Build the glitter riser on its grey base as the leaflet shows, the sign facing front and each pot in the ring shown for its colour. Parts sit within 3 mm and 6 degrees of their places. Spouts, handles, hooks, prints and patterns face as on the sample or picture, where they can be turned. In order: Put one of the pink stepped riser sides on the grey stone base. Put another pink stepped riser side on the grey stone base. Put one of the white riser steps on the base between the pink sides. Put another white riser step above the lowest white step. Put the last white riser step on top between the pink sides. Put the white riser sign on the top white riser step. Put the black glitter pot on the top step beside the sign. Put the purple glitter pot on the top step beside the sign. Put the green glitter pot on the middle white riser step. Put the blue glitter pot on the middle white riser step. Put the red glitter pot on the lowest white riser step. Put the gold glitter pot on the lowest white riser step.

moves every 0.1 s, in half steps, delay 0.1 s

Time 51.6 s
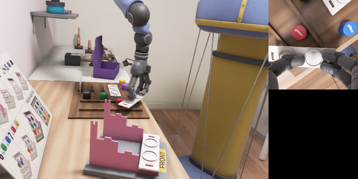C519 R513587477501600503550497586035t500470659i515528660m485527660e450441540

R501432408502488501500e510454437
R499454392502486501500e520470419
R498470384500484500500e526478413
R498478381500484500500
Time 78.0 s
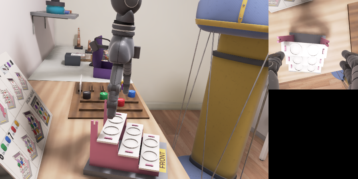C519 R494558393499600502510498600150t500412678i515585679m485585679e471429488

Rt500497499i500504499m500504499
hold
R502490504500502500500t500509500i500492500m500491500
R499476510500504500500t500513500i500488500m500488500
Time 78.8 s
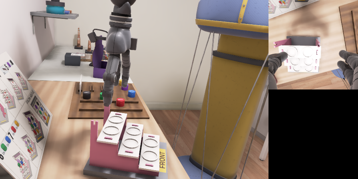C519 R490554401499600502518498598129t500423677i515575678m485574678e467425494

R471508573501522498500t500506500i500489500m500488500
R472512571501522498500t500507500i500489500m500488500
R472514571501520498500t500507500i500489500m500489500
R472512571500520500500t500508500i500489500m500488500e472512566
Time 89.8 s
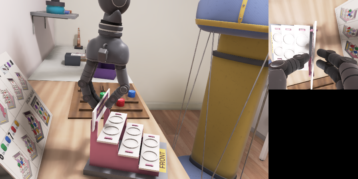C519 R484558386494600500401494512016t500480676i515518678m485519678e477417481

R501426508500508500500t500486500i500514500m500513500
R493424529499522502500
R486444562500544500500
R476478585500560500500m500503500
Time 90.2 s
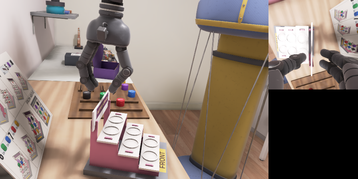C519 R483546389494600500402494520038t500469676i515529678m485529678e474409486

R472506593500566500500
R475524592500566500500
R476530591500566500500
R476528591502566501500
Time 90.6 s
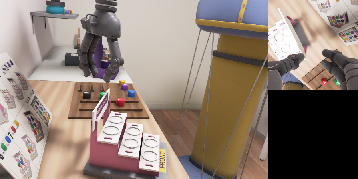C519 R477545408494600502422494562043t500466676i515532678m485532678e464412502

R476528591500566503500e466532572
R475528592500566503500e468528576
R475528592500566503500
R475530592500566503500
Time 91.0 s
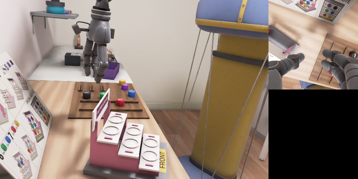C519 R471552428494600504460494592043t500466676i515532678m485532678e456418519

R475530592500566503500
R475530590500566503500
R475530592502568504500
R475528592500566506500
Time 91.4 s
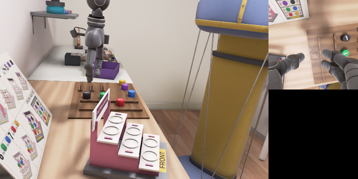C519 R465559447495600507508494599043t500466676i515532678m485532678e450425536

R476528591500566506500
R475530592500566506500e492522573
R475530590500566506500
R475538590499564507500
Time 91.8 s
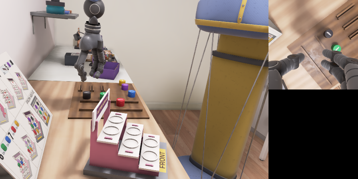C519 R460566467495599510555495584043t500466676i515532678m485532678e448431553

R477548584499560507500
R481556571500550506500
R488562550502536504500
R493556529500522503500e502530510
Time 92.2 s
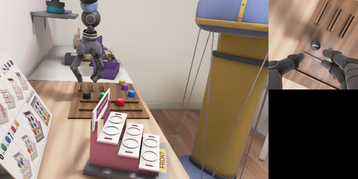C519 R454576485495599511585498552043t500466676i515532678m485532678e448437568

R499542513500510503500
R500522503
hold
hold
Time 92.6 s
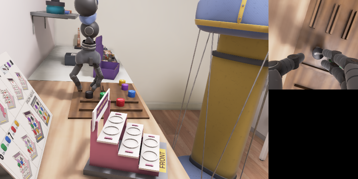C519 R453586489495599513590499543043t500466676i515532678m485532678e448442568

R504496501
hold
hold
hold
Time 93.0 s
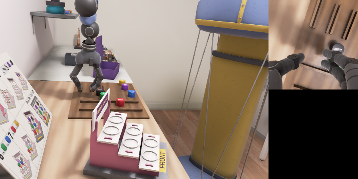C519 R453586489495599512590499544043t500466676i515532678m485532678e448442569

hold
R513496509
R524498521
R539498534
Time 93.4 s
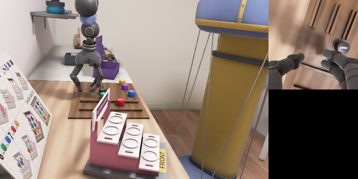C519 R454586490495599513590499544043t500466676i515532678m485532678e448442569

R553500546
R560502553
R560508550e503504540
R540520533
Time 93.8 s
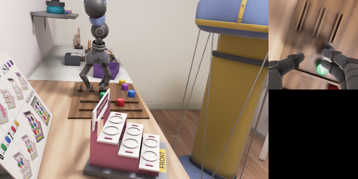C519 R463587499495599512590499544043t500466676i515532678m485532678e448443577

R518532513
R506534502
R503524500t500504500i500495500
R502520501498498499500i500502501
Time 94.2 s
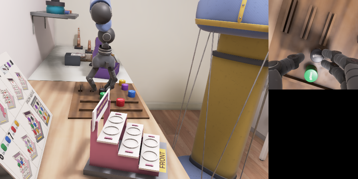C519 R469592503495599513590499544042t500466676i515530677m485532678e449446578

R502516501t500504500
Rt500504500
Rt500504500
Rt500504500
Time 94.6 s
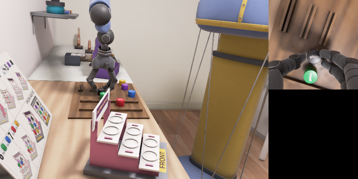C519 R469593503496599513590497544035t500471676i515525674m485532678e449447578

Rt500504500
R502508501t500499500m500499500
R502496501t500503499i500504504m500496499
R503476500t500503499i500503504
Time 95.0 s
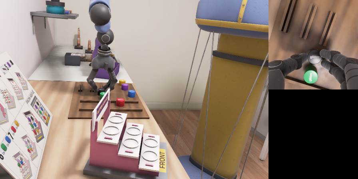C519 R469593503496599513590497544032t500474676i515526674m485532678e449447578

R505448491497498503500
R508420475499494502500t500503500i500499501m500497500e494458500
R515406449500488500500t500504499i500497500m500497500e493454472
R522408423500482500500t500501501i500498501m500499501e492458445
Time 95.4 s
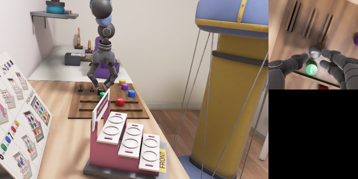C519 R469584501495599512589499546029t500477676i515529677m485528677e448442579

R528424405500476500500t500502501i500496501m500497501e495470421
R529442395500472500500t500502501i500496500m500497500e497474409
R530452388500470500500t500504501i500495500m500495500e502480398
R530454388500470500500t500504500i500494500m500495500e506480396
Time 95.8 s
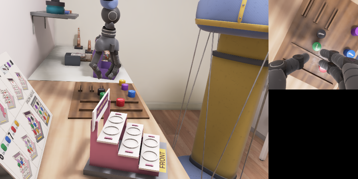C519 R474568482494599510580499560023t500479676i515525678m485525678e447434563

R531456389500472500500t500505500m500496500e509478402
R531456386500470500500t500505500i500495500m500495500e515482398
R531456389500470500500t500505500i500494500m500495500
R533462390498472499500t500505500
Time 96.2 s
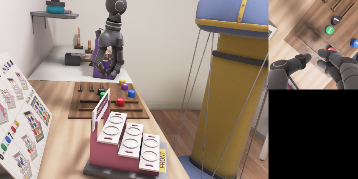C519 R479559458492599509565498576012t500485677i515520678m485520678e450429541

R531462392497472500500t500505500i500495500m500495500
R531458389499472502500t500504500i500494500m500495500
R531456389499472502500t500503500i500494500m500495500e550394379
R531456386499470502500i500494500m500495500e556390382
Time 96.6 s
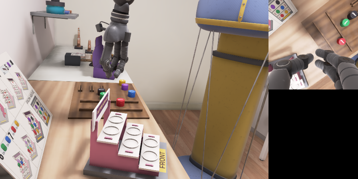C519 R485551434491599507547498588001t500490677i515514678m485514678e455426520

R532448379500468503500i500495500m500495500e561418386
R533454380500470503500m500495500e556466400
R529490398500472500500t500503499i500497499m500498499e547500419
R525514405499474502500t500506498i500496498m500497499
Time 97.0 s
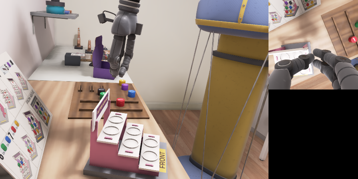C519 R492543410488599505527499596000t500492677i515508679m485509678e467409496

R519546429499480502500t500507497i500495497m500497498
R514566454499488502500t500505498i500496498
R509578478t500500499i500499500m500501500
R505576494497498500500i500499500m500501500e504566490
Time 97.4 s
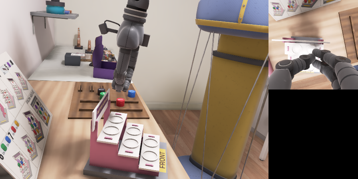C519 R495551393488599504513498599000t500494676i515506678m485507677e476415482

R502560501e498560499
R500540503t500502500m500499500e497546500
R503516500
hold
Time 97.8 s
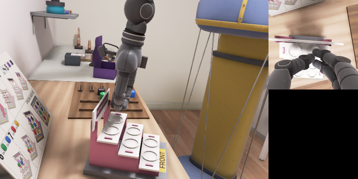C519 R495563392488599502512499599000t500493676i515507678m485508677e477425480

Rt500501500
Rm500500499
Rm500500499
Rt500500499m500501500
Rt500501499m500499500
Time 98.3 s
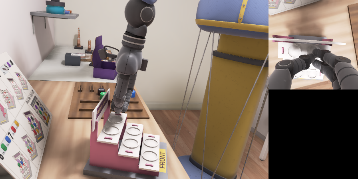C519 R495565392488599502512499599000t500494676i515507678m485509677e476426481

hold
R503496500
R502482501t500496501i500504500m500504501
R503464503t500484501i500515500m500515501
R501438511500502500500t500480500i500522500m500522500
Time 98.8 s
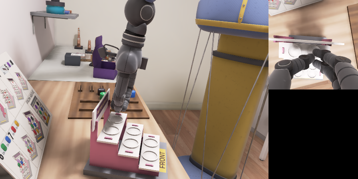C519 R495563392488599502512499599000t500492676i515508678m485510678e476426481

R499420523500506500500t500477500i500522500m500520500
R488420553500516500500
R480438586501524498500e456464571
R474472608501528498500e450484584
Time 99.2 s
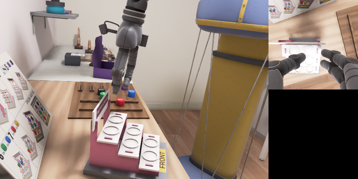C519 R493548401488599502519500598040t500468677i515531678m485531678e472417488

R472502617501530498500e448506593
R473522622501532498500e450518597
R472526619501534498500
R474526618501534498500
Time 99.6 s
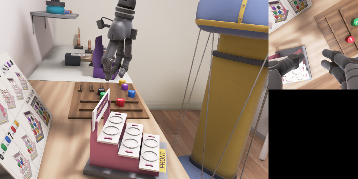C519 R487549425490599504541500591043t500466677i515532678m485532678e460415508

R475526616501532498500
R475526616503530500500
R474526618503532500500e473520601
R474526618503532500500e477516602
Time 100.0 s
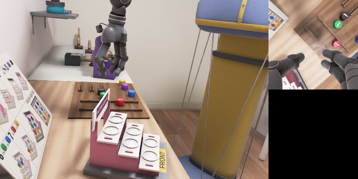C519 R481555451492599507561499579043t500466677i515532678m485532678e452420530

R474524618500532500500e480516610
R474524618502532501500
R474526618502532501500
R475536616503530500500
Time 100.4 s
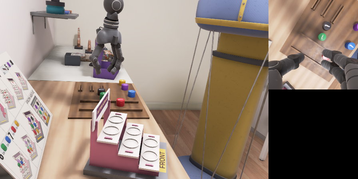C519 R475561476493599510578499562043t500466677i515532678m485532678e448423553

R476538609503530500500e499522598
R479552593502526501500
R485562572502520501500
R490566547502512501500
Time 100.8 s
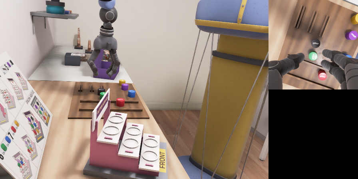C519 R470571498495599512589499545043t500466677i515532678m485532678e447428574

R495570530502508501500
R500556516
R500536506e501520498
R502516501e500504497
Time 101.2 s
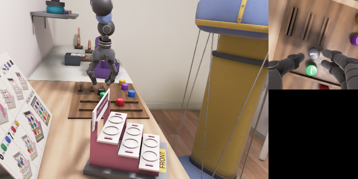C519 R468585504496599513592499540043t500466677i515532678m485532678e448436578

Re500500500
hold
hold
R504506501
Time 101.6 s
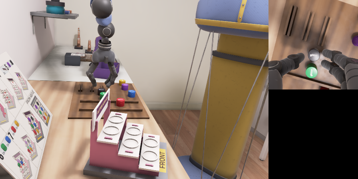C519 R468586504495599513592499540043t500466677i515532678m485532678e448437577

R504516501
R503524500
R503526500497500500500
R503522500
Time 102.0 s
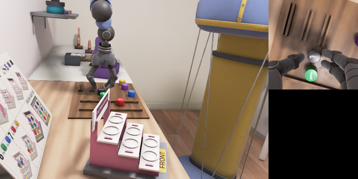C519 R468590504495599513591499540043t500466677i515532678m485532678e448439576

R503516500t500504500i500496500m500496500
R503508500t500505500i500495500m500495500
Rt500505500m500495500
Rt500505500i500495500m500495500
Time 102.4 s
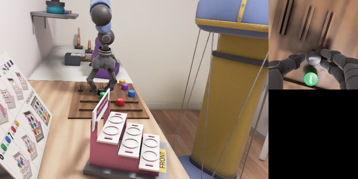C519 R469594504495599512591499540036t500470677i515529678m485528678e448442576

Rt500505500i500495500m500495500
Rt500502500i500495500m500499500
Ri500499500m500499500
Rt500505498i500498499m500496499
Rt500509497i500495498m500493498
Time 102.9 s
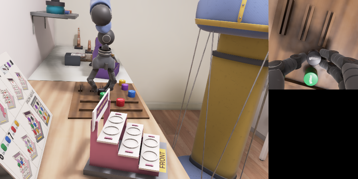C519 R469594504495599512591500540031t500472677i515525678m485526678e448442576

Rt500511496i500493497m500492497
Rt500510497i500493498
R503494500i500493498m500492498
R503482500
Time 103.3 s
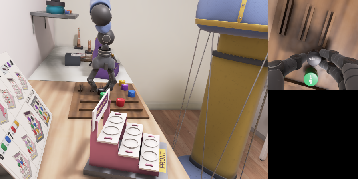C519 R469594504495599512591500540029t500474676i515525678m485525678e448442576

R503464497
R505438488500498500500
R510418477500494500500e497454492
R515410449501486498500e495454466
